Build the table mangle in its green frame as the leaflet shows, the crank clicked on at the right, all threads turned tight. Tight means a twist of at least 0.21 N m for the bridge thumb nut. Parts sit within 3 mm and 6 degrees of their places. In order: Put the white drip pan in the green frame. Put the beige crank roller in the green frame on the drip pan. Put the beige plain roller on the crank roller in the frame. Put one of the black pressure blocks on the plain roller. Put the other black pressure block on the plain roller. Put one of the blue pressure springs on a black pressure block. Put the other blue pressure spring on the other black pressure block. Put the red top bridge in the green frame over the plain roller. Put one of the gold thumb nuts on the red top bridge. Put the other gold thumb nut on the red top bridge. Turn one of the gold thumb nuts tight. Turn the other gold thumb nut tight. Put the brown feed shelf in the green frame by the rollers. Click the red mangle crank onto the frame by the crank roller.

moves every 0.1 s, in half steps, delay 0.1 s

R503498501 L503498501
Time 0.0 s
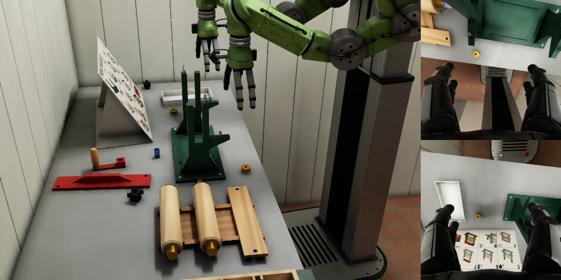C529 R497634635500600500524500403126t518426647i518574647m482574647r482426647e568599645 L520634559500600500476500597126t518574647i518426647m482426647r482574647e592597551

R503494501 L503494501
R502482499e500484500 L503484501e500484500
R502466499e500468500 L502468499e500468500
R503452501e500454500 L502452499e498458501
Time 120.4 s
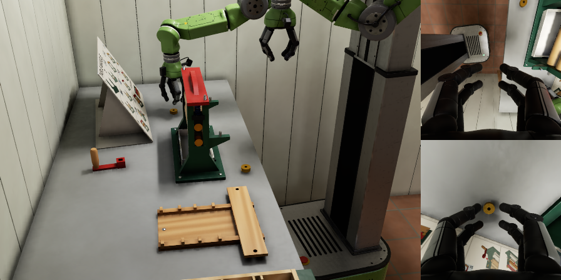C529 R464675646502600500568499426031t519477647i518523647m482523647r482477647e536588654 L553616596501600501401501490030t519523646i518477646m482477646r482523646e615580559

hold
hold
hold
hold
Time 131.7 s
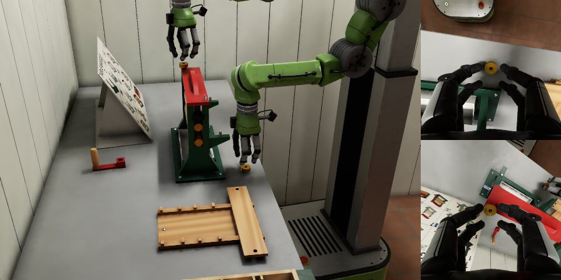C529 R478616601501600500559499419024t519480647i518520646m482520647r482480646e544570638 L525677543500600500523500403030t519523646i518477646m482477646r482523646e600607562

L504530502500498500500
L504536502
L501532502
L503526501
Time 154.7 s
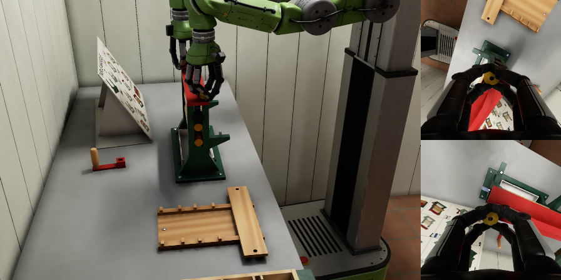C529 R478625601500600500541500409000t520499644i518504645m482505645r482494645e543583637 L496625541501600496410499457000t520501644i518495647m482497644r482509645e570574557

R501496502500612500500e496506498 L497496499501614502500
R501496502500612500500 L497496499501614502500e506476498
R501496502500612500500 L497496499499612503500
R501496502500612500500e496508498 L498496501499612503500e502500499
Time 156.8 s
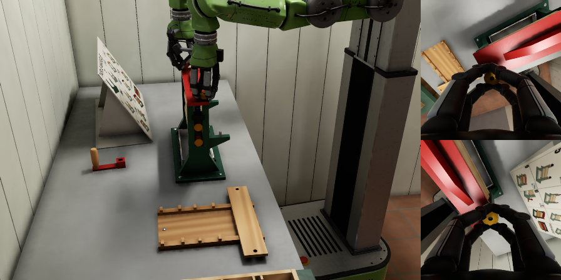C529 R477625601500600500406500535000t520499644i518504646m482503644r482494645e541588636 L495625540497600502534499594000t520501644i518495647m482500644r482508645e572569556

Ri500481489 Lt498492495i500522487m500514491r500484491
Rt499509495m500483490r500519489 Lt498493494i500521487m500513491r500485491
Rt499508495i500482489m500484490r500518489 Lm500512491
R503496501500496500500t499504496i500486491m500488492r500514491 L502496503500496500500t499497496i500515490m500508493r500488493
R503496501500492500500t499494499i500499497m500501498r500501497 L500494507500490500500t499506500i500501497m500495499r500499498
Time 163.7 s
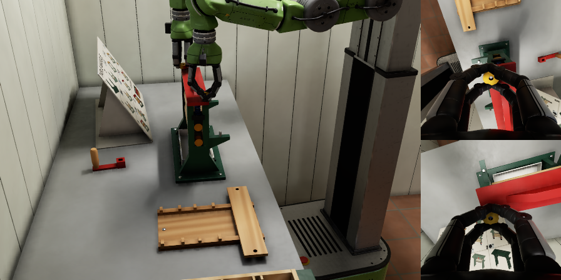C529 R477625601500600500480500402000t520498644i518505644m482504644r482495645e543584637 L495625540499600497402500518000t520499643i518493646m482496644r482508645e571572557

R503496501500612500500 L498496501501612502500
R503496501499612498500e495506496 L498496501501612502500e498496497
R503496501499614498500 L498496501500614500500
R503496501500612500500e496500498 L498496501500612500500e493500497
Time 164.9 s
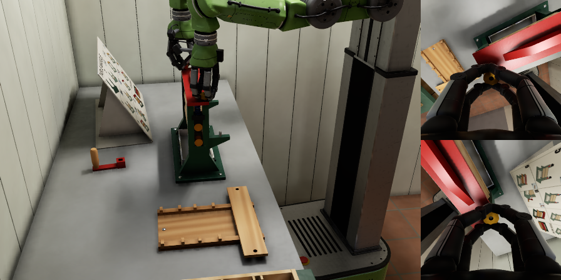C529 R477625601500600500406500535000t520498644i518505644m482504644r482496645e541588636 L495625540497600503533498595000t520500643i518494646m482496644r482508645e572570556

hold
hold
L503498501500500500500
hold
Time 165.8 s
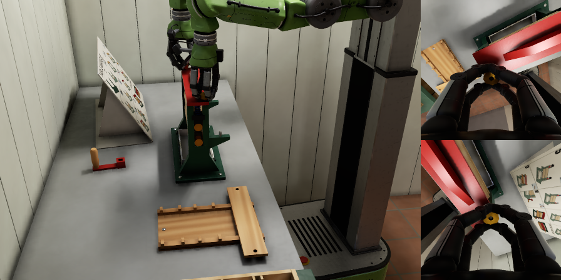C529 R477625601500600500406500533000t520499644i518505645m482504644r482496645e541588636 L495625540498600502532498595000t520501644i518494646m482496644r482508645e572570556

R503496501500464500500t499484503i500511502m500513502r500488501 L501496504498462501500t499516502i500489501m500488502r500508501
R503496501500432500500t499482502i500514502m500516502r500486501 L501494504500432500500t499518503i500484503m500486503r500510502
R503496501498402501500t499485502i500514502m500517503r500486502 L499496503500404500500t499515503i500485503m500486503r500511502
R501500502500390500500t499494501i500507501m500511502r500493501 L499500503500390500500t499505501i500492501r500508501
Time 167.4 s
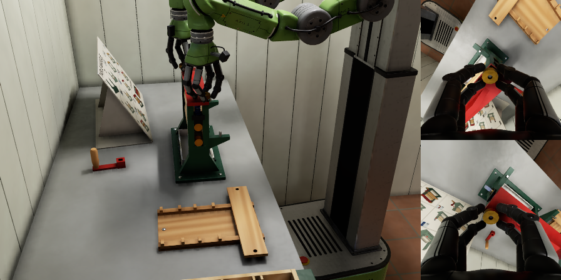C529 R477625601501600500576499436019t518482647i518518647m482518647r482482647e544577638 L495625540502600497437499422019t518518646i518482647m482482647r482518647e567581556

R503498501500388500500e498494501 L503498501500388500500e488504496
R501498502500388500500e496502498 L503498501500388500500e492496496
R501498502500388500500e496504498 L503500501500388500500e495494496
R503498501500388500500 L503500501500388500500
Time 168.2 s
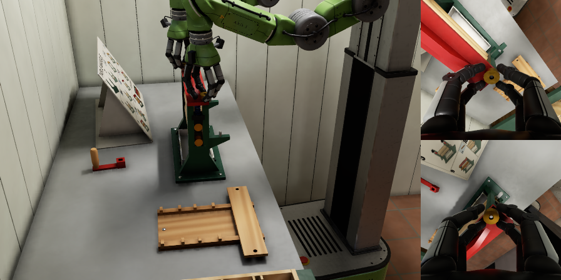C529 R477625601500600500557500582019t518482647i518518647m482518647r482482647e544574638 L495625540503600502583498445019t518518646i518482647m482482647r482518647e565584555

R501498502500388500500 L501498502500388500500
R503498501498388501500 L503498501500390500500
R504498502498388501500 L506500501500390500500
R504500502500388500500 L503498501500388500500
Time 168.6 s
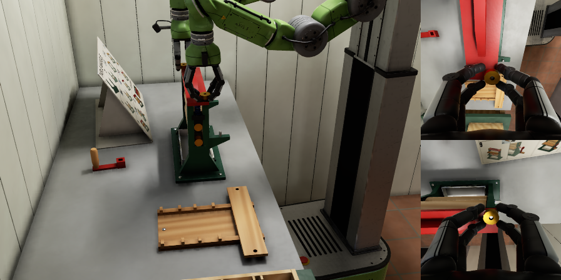C529 R477625601500600500478500598019t518482647i518518647m482518647r482482647e545570638 L495625540501600504597498523019t518518646i518482647m482482647r482518647e565589554

R501498502500394500500 L504498502500394500500
R501498502500422500500 L503498501498422501500
R501498502498456501500 L503498501498456501500
R503500501500482500500 L501498502500482500500
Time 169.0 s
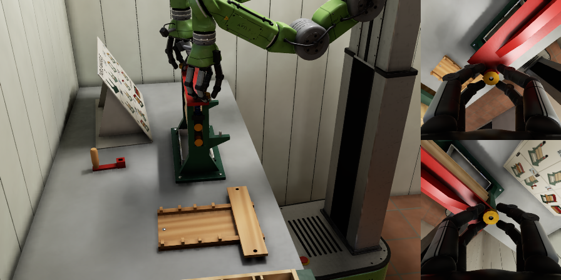C529 R477625601500600500419500558019t518482647i518518647m482518647r482482647e545567638 L495625540498600503557499582019t518518646i518482647m482482647r482518647e566591555

hold
hold
hold
R502498503498504501500t500505500i500494500m500495500r500505500 L504498502501502502500t500495500i500506500m500505500r500495500
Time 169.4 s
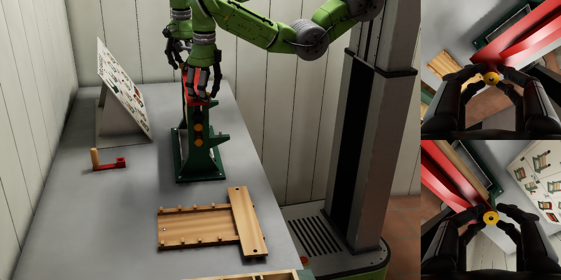C529 R477625601500600500414500552019t518482647i518518647m482518647r482482647e545567638 L495625540498600503550499586019t518518646i518482647m482482647r482518647e566591555

R502498503498506501500 L504498502501506502500
R503498501500508500500t500505500i500494500m500495500r500505500 L503498501500508500500t500495500i500506500m500505500r500495500
R503498501500512500500t500505500i500494500m500494500r500505500 L503498501499512498500t500495500i500506500m500505500r500495500
R501498502500522500500t500505500i500494500m500495500r500505500 L503498501500522500500t500496500i500506500m500506500r500499500
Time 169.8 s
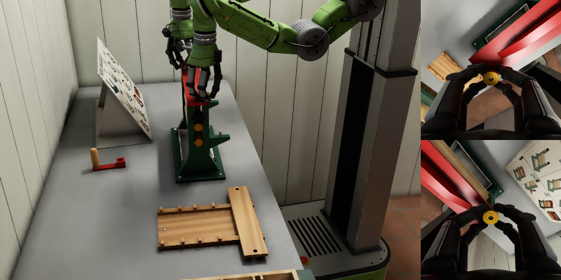C529 R477625601500600500416500555009t518487647i518513647m482513647r482487647e545567639 L495625541498600503553498585009t518513646i518488647m482486647r482514647e566591554

R501500502500536500500t500505500i500499499m500494500r500506500 L501498502500538500500t500495500i500506499m500501499
R503500501500566500500t500503498i500494497m500494497r500505497 L500498500500568500500t500495500i500505499m500500499
R503500501500596500500t500508496i500487494m500486493r500513494 L501498502500596500500t500497499i500505498m500506498r500491497
R501500502500610500500t500513493i500479490m500478488r500519490 L501498502498608501500t500493496i500513493m500515494r500483493
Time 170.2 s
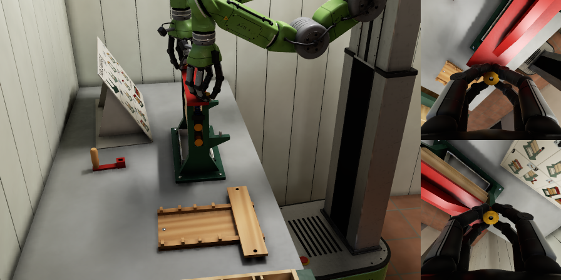C529 R477625601500600500436500577003t519491647i518510647m482511648r482490647e545568638 L495625540499600504576498565000t518507647i518493647m482489646r482515647e566589554

R501498502500612500500t500514493i500478488m500477488r500521489 L501498502500612500500t500487493i500523488m500524489r500475489
R503496501500612500500t500513494i500480489 L501498502501612502500t500486492i500522487m500523488r500476488
R502496499500612500500 L501496502501612502500i500520489r500478489
R502494499501612502500 L503496501500612500500t499489494m500518490
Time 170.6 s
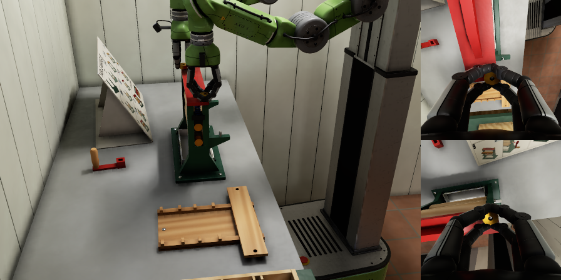C529 R477625601500600500512500599000t520497644i518503644m482504644r482495645e545573638 L495625540502600503599499489000t520503645i518498645m482497644r482508646e566585555

R502494499501612502500i500481490m500482490r500519490 L503496501500612500500
R502494499500612500500t498510495 L503496501500612500500
R500494500500614500500 L502496499500612500500i500521488
R500496500500614500500 L502496499500612500500
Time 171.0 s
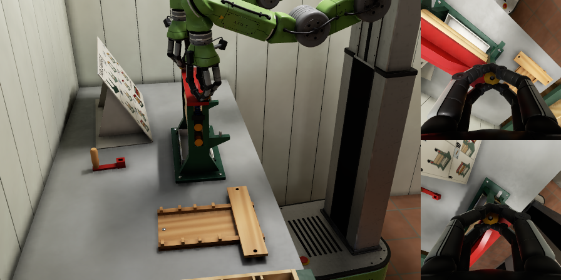C529 R478625601501600500581499558000t520498644i518503645m482504644r482495645e544576638 L495625541504600501559499419000t520502644i518497646m482499644r482507645e566581555

R500496500501612502500 L502496499500612500500t498490495
R500496500501612502500 L501496497501612502500
R501496502500612500500 L499496498501612502500
R501496502500612500500 L499496498498612501500m500517491
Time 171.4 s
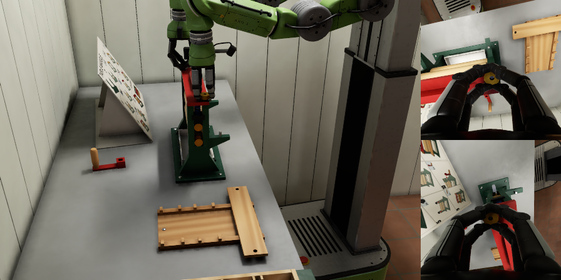C529 R478625601500600500598500479000t520498644i518503645m482504644r482495645e543580637 L495625541504600499481500402000t521501644i518496646m482499644r482507645e567578556

R501496502500612500500 L499496498498614501500r500480489
R501496502500612500500 L500496500499614503500i500523487
R501496502500612500500 L500496500499612503500t498491495
R501496502500614500500 L499496498500612500500i500524487r500480489
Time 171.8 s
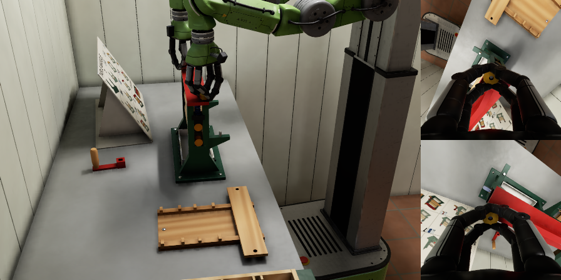C529 R478625601500600500551500414000t520498644i518503645m482504644r482495645e543584637 L495625541501600497414499448000t520501644i518495646m482498644r482506645e570575557

R501496502500614500500 L497496499500612500500
R501496502500612500500 L497496499501612502500
R501496502500612500500e497502499 L498496501499612503500t498491495m500518490e509470499
R501496502498612501500 L498496501499612503500
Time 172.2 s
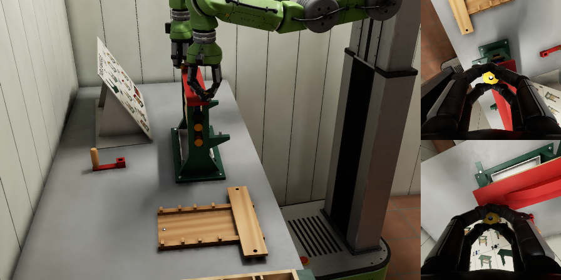C529 R477625601500600500470500405000t520498644i518503645m482504644r482495645e542587636 L495625540499600497404500528000t520500644i518494647m482498644r482506645e571572557

R504496502498612501500 L498496501501612502500e501488497
R504496502500612500500e497512499 L498498501501614502500i500525486e497506495
R503496501499612498500 L498498501501612502500
R503496501499612498500 L497496502500612500500
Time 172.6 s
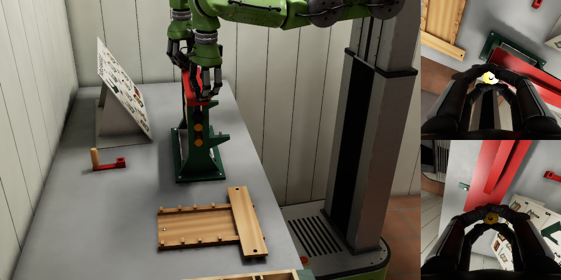C529 R477625601499600500409499458000t520498644i518503645m482505644r482495645e541589636 L495625540496600499456499590000t520500644i518494647m482499644r482506645e573569557

R503496501500606500500 L497496502500606500500
R503496501500574500500 L497496502500574500500
R503496501500538500500 L498496504503540501500e491504497
R503496501500514500500
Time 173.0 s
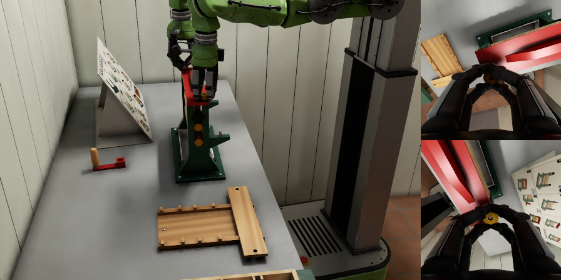C529 R477625601500600500404500528000t520498644i518503645m482505644r482495645e541590636 L495625540497600501526499597000t520501644i518495647m482499644r482506645e573567556

R503496501500504500500 L498496504500504500500
hold
Re507482503
hold
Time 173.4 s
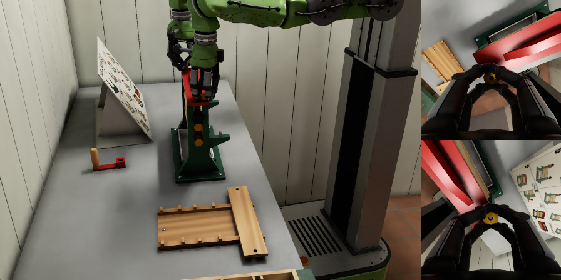C529 R477625601500600500406500534000t520498644i518503645m482504644r482495645e541591636 L495625540497600502533499594000t520501644i518495647m482499644r482506645e572568556

hold
L501498502500500500500
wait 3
Rt498509495i500482490m500483490r500518490 L503498501500500500500i500523486m500516490
Rt499509494i500482489m500482490 Lt498491494m500515490r500481489
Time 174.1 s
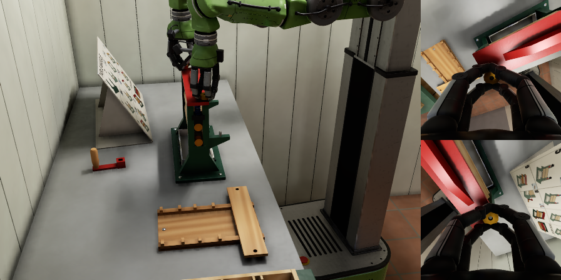C529 R477625601500600500406500534000t520498644i518503645m482504644r482495645e541591636 L495625540497600502534499594000t520501644i518495647m482499644r482506645e572568556

Rt499508494i500483489m500483490 Lt498492494i500522487
Rm500484490r500517489 Li500521487m500514490r500482489
Rt499507494i500484490r500516489 L503498501500500500500t498493494m500513490r500482489
Rt499506495i500485491m500485491r500515490 Lt498493495i500519488m500512491r500483490
Ri500486491m500486491 Lt498494495i500518489r500484490
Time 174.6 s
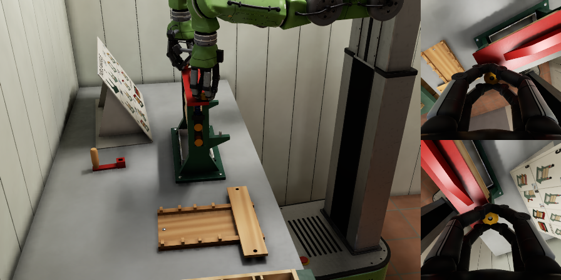C529 R477625601500600500406500534000t520497643i518503644m482504644r482495644e541591636 L495625540497600502534499594000t520502643i518496646m482500643r482507645e573568556

Rt499505495i500487491m500487491r500514491 Lt499494495i500517489m500511492
Ri500488491m500488491 Lt499495495i500516490m500510492r500485490
R504492499498498501500t499503496i500491493m500491493r500511492 L502494503500496500500t499497496i500513492m500507493r500488492
R504492499498494501500t499494500i500502499m500502498r500500498 L501492504500490500500t499507500i500500498m500496499r500499498
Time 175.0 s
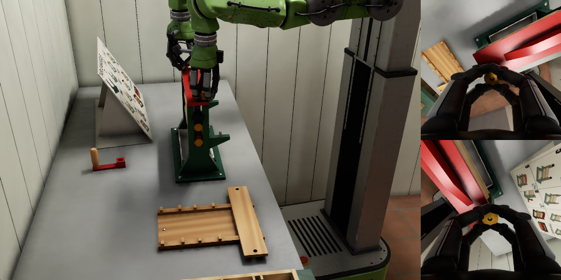C529 R477626601500600501406500534000t520496642i518503643m482504643r482494643e541591636 L495626540497600502534499594000t520503641i518497644m482499642r482507644e573568556

R504490499498486501500t499483503i500516504m500515503r500486502 L499492506501482502500t500517503i500484503m500482503r500513502
R504490499500474500500t499480504i500521505m500520504r500481504 L499490506501472502500t500521504i500478505m500477505r500518504
R503494501500450500500t500486504i500518505m500517505 L501494504500452500500t499515504i500481504m500481505r500516504
R499500503500420500500t500496502i500508502m500509503r500493502 L501502502499420498500t499505502i500491501m500491503r500508502
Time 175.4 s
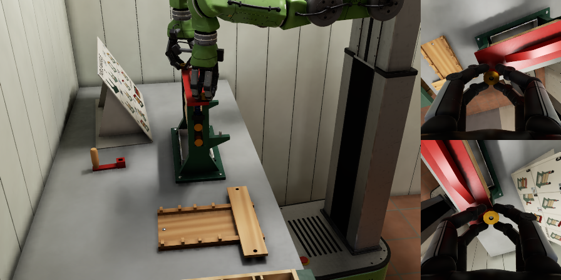C529 R478625601500600500403500524018t519481644i518515646m482516644r482484645e541590636 L495624540496600502522498598017t520518643i518485646m482485644r482516645e572568556

R499502503500398500500t500501501i500501500m500501501r500500501 L500502500500398500500t499498501i500499500m500500501r500500501
R501500502500388500500t500503500i500497499m500497499r500503500 L501498502500388500500i500503500m500503500r500497500
R503498501500388500500t500503500i500497499m500496499r500503500 L504498502500388500500t499497501i500503500m500504500r500496500
R504498502500388500500r500503500 L504498502498388501500i500503500m500503500
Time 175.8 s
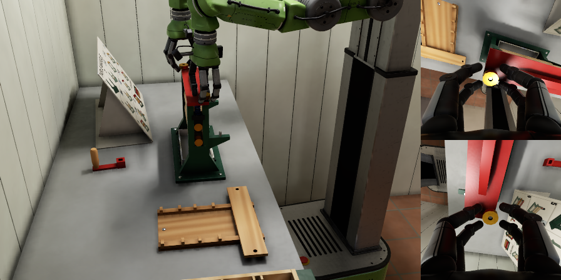C529 R477625601500600499410500456029t519478646i518523648m482523647r482477647e541588636 L495625540497600500455499589028t519522645i518477648m482477647r482523647e572572556

R504498502500388500500t500502501i500498500m500497500 L504498502500388500500t500498501i500502499r500498500
R502498503501388502500i500498500r500502500 L501498502500388500500i500502499m500502500r500498500
R501498502501388502500 L501500502500388500500
R501500502500388500500t500501500m500499500 L501498502500388500500t500499500i500501500
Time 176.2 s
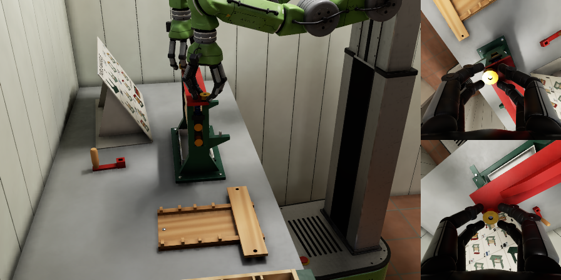C529 R478625601500600500472500404023t519481646i518520647m482520646r482480647e542586637 L495625540498600497404498527023t519519647i518481647m482480647r482520647e571576557

R501498502500390500500i500499499r500501500 L501498502500388500500m500501500
R503498501500390500500m500499500 L501498502500388500500i500501500r500499500
R503498501500388500500t499501500i500499500m500499500r500501500 L503498501500388500500t500499500m500501500
R503498501500386500500i500499500r500501500 L503498501500388500500
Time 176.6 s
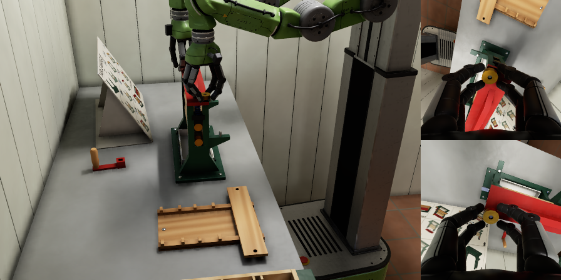C529 R477625601500600500551500414021t519481646i518518646m482519646r482481647e543583637 L495625540500600496415498447021t519519647i518482647m482482647r482519647e569579557

R503498501500388500500 L503498501500388500500
R503498501500388500500 L501498502500388500500
R501498502500388500500 L500498500502388499500
R501498502500388500500e497492499 L503500501502388499500e491500494
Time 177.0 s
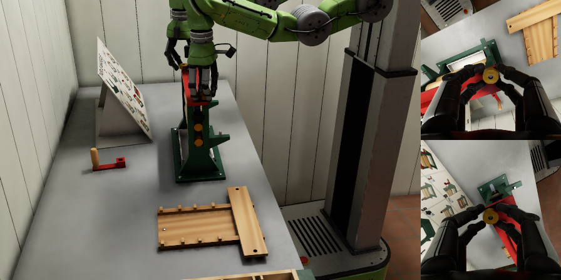C529 R477625601501600500598499480020t518482646i518518647m482518646r482482647e543579637 L495625540503600498482498402020t519518647i518482647m482482647r482518647e567582556

R504498502500388500500 L503498501500388500500
R504498502498388501500e500496500 L503498501500388500500e498500497
R504500502498388501500e500502500 L503498501500388500500e498498497
R501498502500388500500 L503498501500388500500
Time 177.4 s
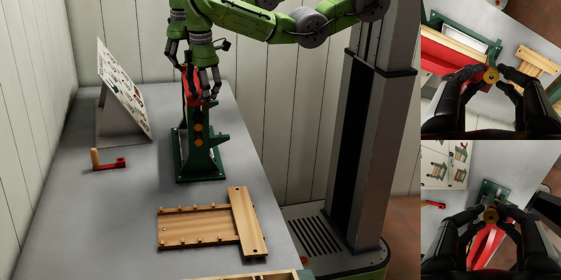C529 R477625601501600500581499559020t518482646i518518647m482518646r482482647e544578638 L495625540504600501560499420020t519518647i518482647m482482647r482518647e566582555

R503498501500388500500e496494498 L503498501500388500500e501506497
R502498499498388501500 L501498502500388500500
R501498502498388501500e500498500 L503500501500388500500e502508499
R502498503500388500500e497502499 L503498501500388500500e504506499
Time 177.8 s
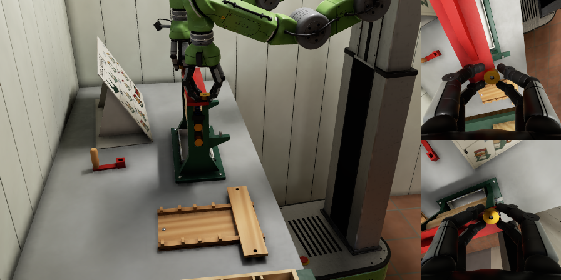C529 R477625601500600500511500599020t518482646i518518647m482518646r482482647e544577638 L495625540502600504600499491020t519518647i518482647m482482647r482518647e566584555

R504498502500388500500 L504498502500388500500
R503498501500388500500 L503498501498388501500
R501498502500404500500 L503498501500404500500
R501500502498438501500 L503498501500438500500
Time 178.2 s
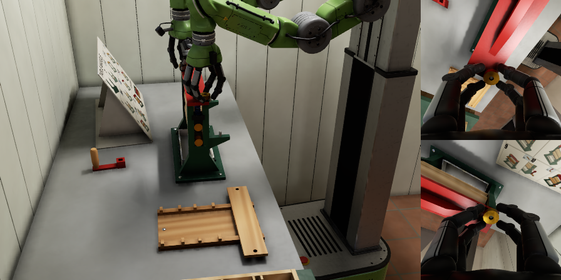C529 R478625601500600500434500575020t518482646i518518647m482518646r482482647e544576638 L495625540499600503574499567020t519518647i518482647m482482647r482518647e567587555

R501498502498468501500 L501498502500468500500
R503498501500488500500
hold
hold
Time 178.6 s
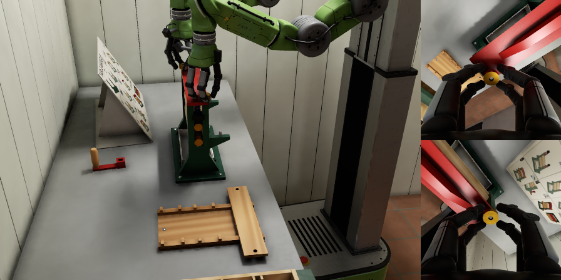C529 R477625601500600500414500552020t518482646i518518647m482518646r482482647e545574638 L495625540498600503550498586020t519518647i518482647m482482647r482518647e567588555

Lt500494500i500507500m500507500r500493500
Lt500487498i500513498m500512498r500487498
Li500513497m500512497r500487497
Lm500511497r500487496
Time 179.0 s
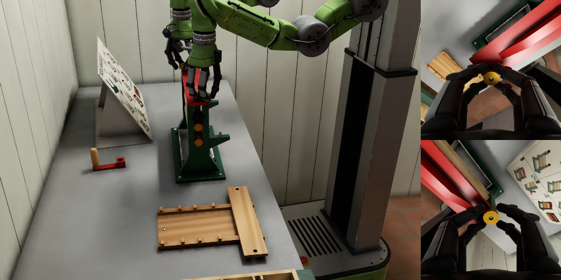C529 R477625601500600500415500552020t518482646i518518647m482518646r482482647e545574638 L495625540498600503551498586003t519509646i518490646m482488646r482512647e567588555

Lt499495499m500514495r500484493
Lt499497499
hold
L501498502t500496499r500486494
Lt500495498
Lt500494498
hold
Lt500499499
Rt500509500i500491500m500491500r500509500
Rt500513498i500488498m500488498r500512498
Ri500488498m500488498r500512498 Lt499498499i500507497
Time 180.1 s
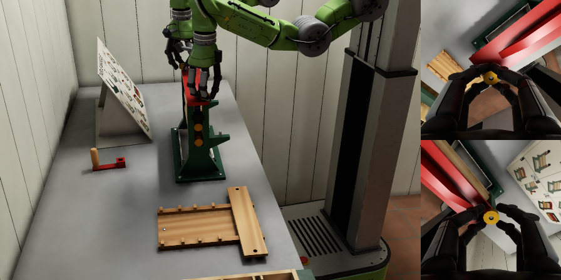C529 R478625601500600500415500552016t518484647i518516647m482516646r482484647e544574638 L495625540498600503551498586000t519506645i518492646m482490646r482510646e567589555

Ri500491497m500490497r500511496 Lt498497499i500509496
Rt501507498i500488495m500486495r500515494 Lt498495498i500512495
Rt501510497i500486494m500485494
Rt501512496i500484493m500485493
